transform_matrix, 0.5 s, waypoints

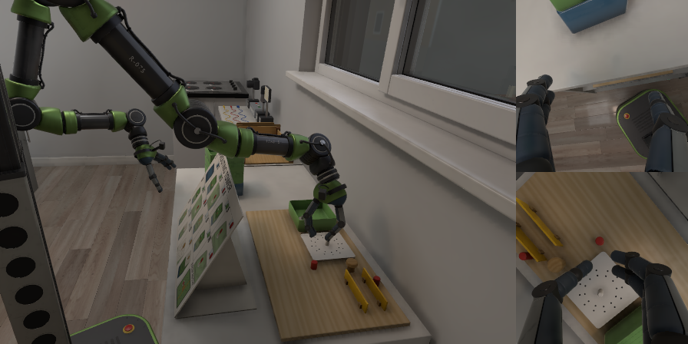R 583 -486 980, -33 -19 -93, -51 86 1, 25, tips 0 -22 146, 12 20 147, -12 21 147. L 361 131 947, 51 -19 -84, -60 -77 -19, 126, tips 0 75 145, 12 -74 147, -12 -74 147. Base. Camera -21 -1022 1513, 53 74 -41, 83 -56 5
right matrix: -0.795 -0.510 -0.327 0.583 -0.474 0.860 -0.189 -0.486 0.378 0.005 -0.926 0.980; gripper: 0.025; thumb: 0.000 -0.022 0.146; index: 0.012 0.020 0.147; middle: -0.012 0.021 0.147
left matrix: 0.615 -0.604 0.506 0.361 -0.605 -0.773 -0.188 0.131 0.505 -0.191 -0.842 0.947; gripper: 0.126; thumb: 0.000 0.075 0.145; index: 0.012 -0.074 0.147; middle: -0.012 -0.074 0.147
base: 0.000 0.000 0.000

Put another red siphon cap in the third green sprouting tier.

right matrix: -0.790 -0.504 -0.350 0.578 -0.460 0.864 -0.206 -0.496 0.406 -0.002 -0.914 0.978; index: 0.012 0.021 0.147
left matrix: 0.616 -0.606 0.503 0.360 -0.605 -0.773 -0.190 0.131 0.504 -0.187 -0.843 0.947
